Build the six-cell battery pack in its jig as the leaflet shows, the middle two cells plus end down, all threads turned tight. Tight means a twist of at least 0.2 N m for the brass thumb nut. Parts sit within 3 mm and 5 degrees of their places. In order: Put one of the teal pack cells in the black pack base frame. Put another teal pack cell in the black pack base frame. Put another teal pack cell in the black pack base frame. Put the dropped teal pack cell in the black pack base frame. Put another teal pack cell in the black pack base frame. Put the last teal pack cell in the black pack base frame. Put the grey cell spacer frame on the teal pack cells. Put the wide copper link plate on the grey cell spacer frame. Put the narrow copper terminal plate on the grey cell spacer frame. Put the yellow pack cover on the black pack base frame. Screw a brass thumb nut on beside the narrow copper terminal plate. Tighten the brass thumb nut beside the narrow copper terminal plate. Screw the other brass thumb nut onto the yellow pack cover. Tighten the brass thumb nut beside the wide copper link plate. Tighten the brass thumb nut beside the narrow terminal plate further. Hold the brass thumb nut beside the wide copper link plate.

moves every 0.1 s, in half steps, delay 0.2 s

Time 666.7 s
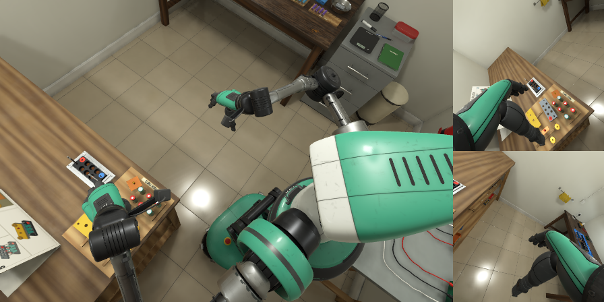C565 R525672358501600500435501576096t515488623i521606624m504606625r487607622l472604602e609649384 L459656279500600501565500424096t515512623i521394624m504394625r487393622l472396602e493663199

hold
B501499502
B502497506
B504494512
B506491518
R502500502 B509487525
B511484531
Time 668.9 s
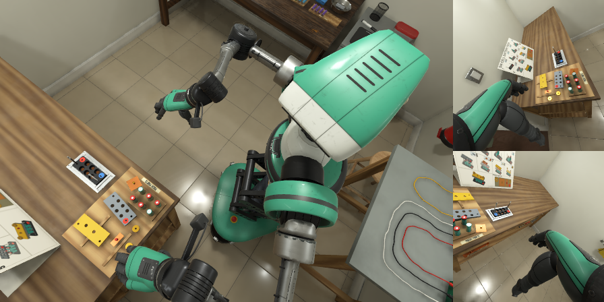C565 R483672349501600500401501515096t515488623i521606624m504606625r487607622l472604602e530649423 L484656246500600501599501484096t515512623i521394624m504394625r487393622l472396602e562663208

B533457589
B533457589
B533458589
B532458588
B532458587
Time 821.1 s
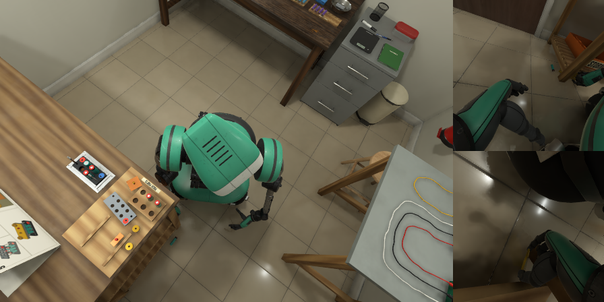C565 R463933306460564434570567523029t515517624i515577625m507545563r490543556l478542551e467802344 L575908303435562543536475590096t515512623i521394624m504394625r487393622l472396602e610798338

B465489500
B454486500
R500498502498500500500 B446483500
B444482499
B446483499
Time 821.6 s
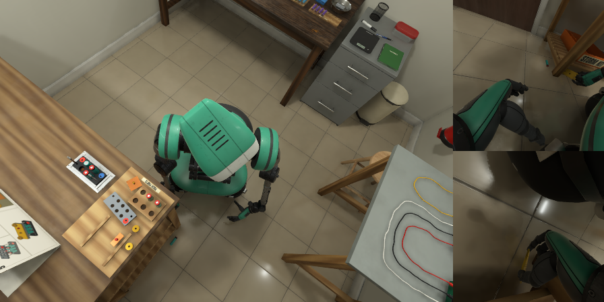C565 R459933326460564434570567523029t515517624i515577625m507545563r490543556l478542551e462802363 L570908323435562544536474590096t515512623i521394624m504394625r487393622l472396602e605798357

B453486500
B464489500
B478493500
hold
hold
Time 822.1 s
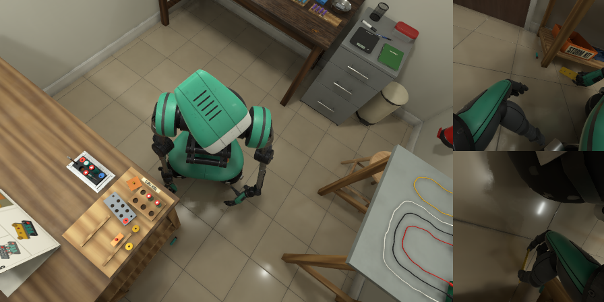C565 R454933348460564434571567522029t515517624i515577625m507545563r490543556l478542551e458802385 L565907344435562543536475590096t515512623i521394624m504394625r487393622l472396602e600798379

hold
hold
hold
hold
hold
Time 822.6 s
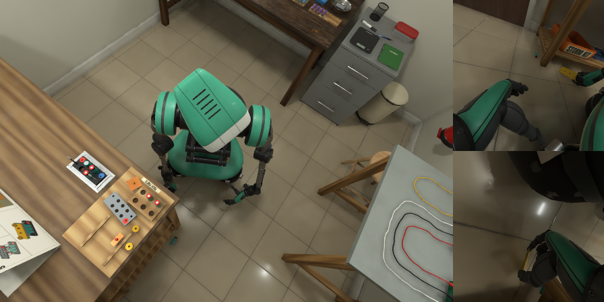C565 R453933348460564434571567522029t515517624i515577625m507545563r490543556l478542551e457802385 L565907345435562543536475590096t515512623i521394624m504394625r487393622l472396602e600798379

hold
R504494501505502497500
R503484494507504493500
R500470490509506491500t501526494
R500460490512508488500
R499454492513512484500
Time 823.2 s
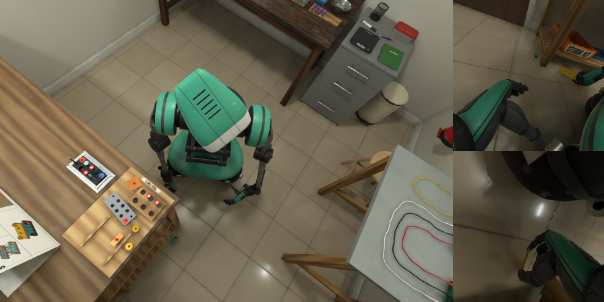C565 R454930347461568439574563524029t515517624i515577625m507545563r490543556l478542551e450801393 L565908345435562543536475590096t515512623i521394624m504394625r487393622l472396602e600798379

R505454493515514482500
R513452492517514482500
R516452490517514480500
R520452491517514480500
R524456492518514479500
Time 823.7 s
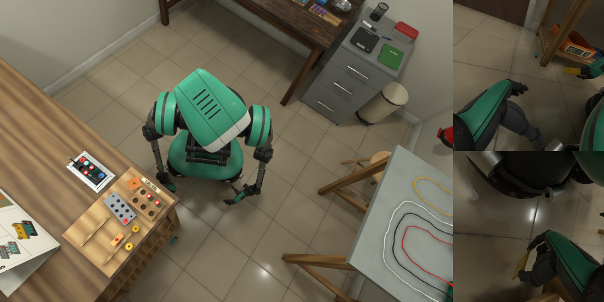C565 R456918346466582454585548522029t514517624i515577625m507545563r490543556l478542551e441797404 L565908345435562543536475590096t515512623i521394624m504394625r487393622l472396602e600798379

R528456490518514479500
R532458491519516481500
R536462492519516481500
R538466490520516479500
R542468489518514479500
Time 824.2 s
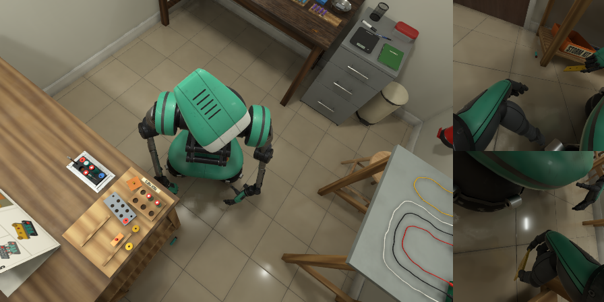C565 R464908345477593473595528517029t514517624i515577625m507545563r490543556l478542551e437795405 L565908345435562543536475590096t515512623i521394624m504394625r487393622l472396602e600798379

R547470487517514480500
R551474488519514481500
R551476488519516481500
R548482491517514482500
R540488492512510486500
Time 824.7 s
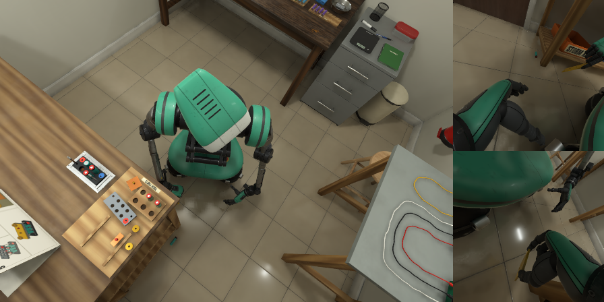C565 R476901343490599490599511508029t514517624i515577625m507545563r490543556l478542551e439796403 L565908345435562543536475590096t515512623i521394624m504394625r487393622l472396602e600798379

R529494495510506489500
R519496495505504493500
R511498498503502496500
hold
hold
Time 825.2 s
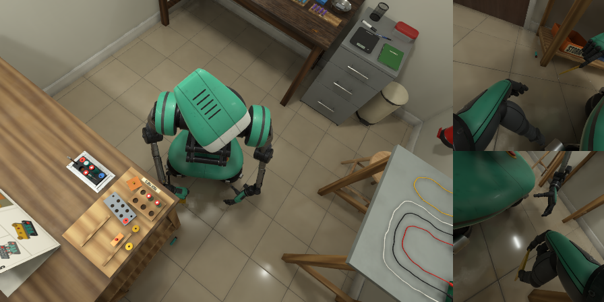C565 R484899341500600500600500501029t514517624i515577625m507545563r490543556l478542551e443798399 L565908345435562543536475590096t515512623i521394624m504394625r487393622l472396602e600798379

hold
Lt505497501i500497499m500499500
Lt534476502i501487494m500492499r500497499
Rt503526494 Lt557446489i503478488m500478495r499488496l498496497
Lt554420469i505468477m500465486r497475488l494493495
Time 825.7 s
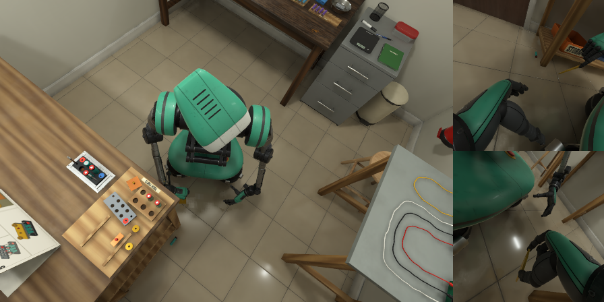C565 R485899341500600500600500501029t514517624i515577625m507545563r490543556l478542551e443798399 L565908345435562543536475590096t518510624i521393624m504393625r487393622l472396602e600798379

Lt517411453i505474479m500468484r496472484l491487489
Lt486432461i503484485m500479486r497480486l490484486
Li501495494m500490491r498489491l493489489
Lt488488493i500497496m501493493r499494493l496494493
Lt492495498r499494494l499497496
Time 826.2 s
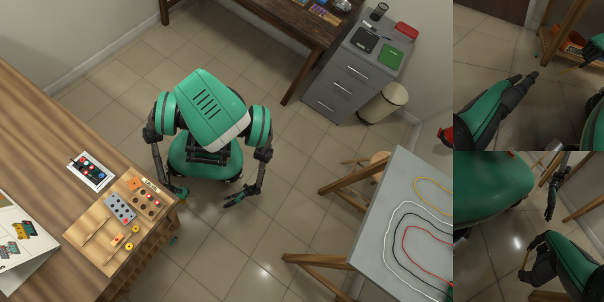C565 R485899341500600500600500501029t515517624i515577625m507545563r490543556l478542551e443798399 L565908345435562543536475590030t563401576i526360601m504352607r483361604l462382591e600798379

R502500502500504500500 L496500499502498500500r499496495l500498498
R503500507500508500500 L490500498508492501500m500499499l499495494
R506502511500512500500 L485498495516486503500t501500500r500498498l499496495
R508502513500516500500 L479498495522480503500t501501500r500498497
R510504516500518500500 L477500492524476502500
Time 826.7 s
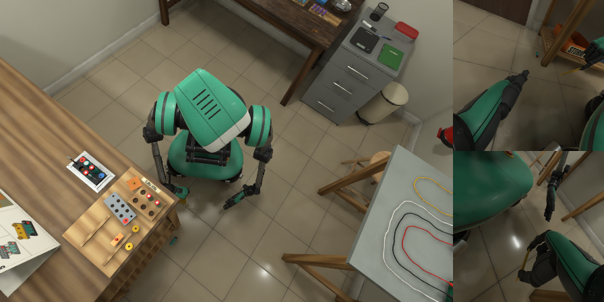C565 R485899342500600500600500497029t515517624i515577625m507545563r490543556l478542551e443798400 L564908344433560543532471590027t556396574i526360601m505347602r483357600l461379588e600799379

R509504518498520500500 L477500492524474502500t499500500
R509504518498520500500 L480498489524472502500t498499500
R507502517500518500500 L483500489524472504500
R510502516500518500500 L485500490522474503500t499499500r500497497
R510502516500520500500 L486500488522472501500
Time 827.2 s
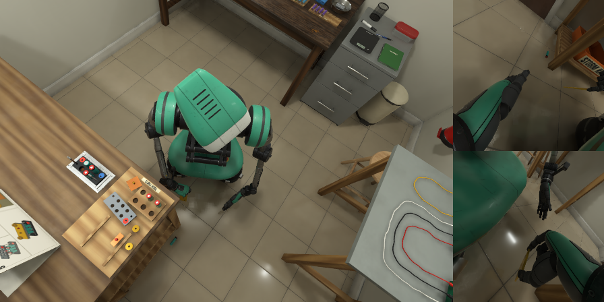C565 R488900347500600500598500479029t515517624i515577625m507545563r490543556l478542551e445798408 L558907341421548537511451586028t556396574i526360601m505347602r483357601l461379588e599799382

R510504516500520500500e520498529 L488500488522472501500
R510504516500518500500 L492502489522472501500r499498497
R510504516500516500500 L494502489522472501500t501500500r500499499
R506502513498514500500 L498500488520472501500r499500500
R504500511500510500500 L500502488520470501500r500501501
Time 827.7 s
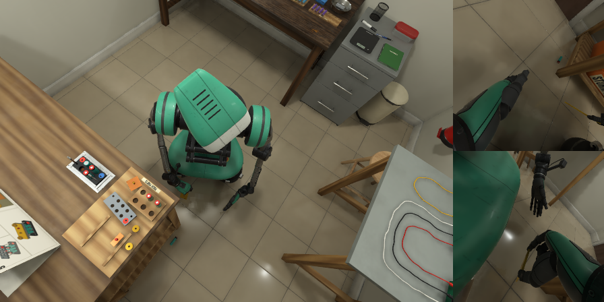C565 R490901351500600500593500464029t515517624i515577625m507545563r490543556l478542551e449797414 L555907338412540526493436577027t556396574i526360601m505347602r482354597l461379588e599799383

R501500504500506500500 L502502488520470501500r500500499
R500500500 L502502488518470501500t498500500r500500499
L506502489518470501500r500501500
L508504489518470503500r500501501e508496501
L510504489518470503500e510496500
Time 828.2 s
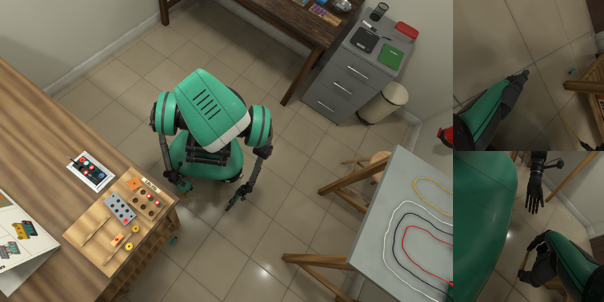C565 R491902352500600500591500458029t515517624i515577625m507545563r490543556l478542551e450796417 L555907334407536508475424560028t556396574i526360601m505347602r482354596l461379588e600799386

L512504490518468501500e510496504
L515504492516468501500e509494508
L517504493516468501500t500499500
L519504495516468501500
L521504493516468503500
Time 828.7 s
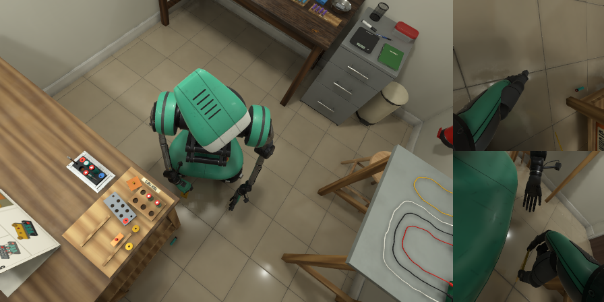C565 R491902352500600500591500458029t515517624i515577625m507545563r490543556l478542551e450796417 L558908331407535486463415538028t555396574i526360601m505347602r482355597l461379588e602798387

R500498500 L523504496514468502500
L523504498514466500500t501501500
L525504498514466500500
L528504500512468502500t500501500
L530504501512468502500
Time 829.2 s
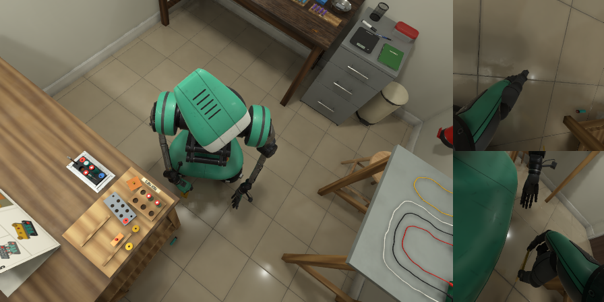C565 R491901352500600500591500458029t515517624i515577625m507545563r490543556l478542551e450796417 L565910329415537462456411511028t556396574i526360601m505347602r482355597l461379588e606796388

L532504503512466500500
L534504503512466500500t499499500
L533504507512466502500
L537502508510466502500
L537502510510466500500t501500500
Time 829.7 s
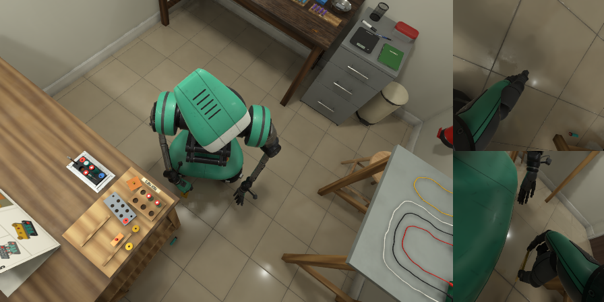C565 R491902352500600500591500458029t515517624i515577625m507545563r490543556l478542551e450796417 L574911329430541442457410488027t555396574i526360601m505347602r482355597l461379588e611794388

L539502512508466499500t501500500
L540502515508464499500
L540502518508464501500
L542500517508464499500t501501500l500501500
L543500521506464499500e507494521
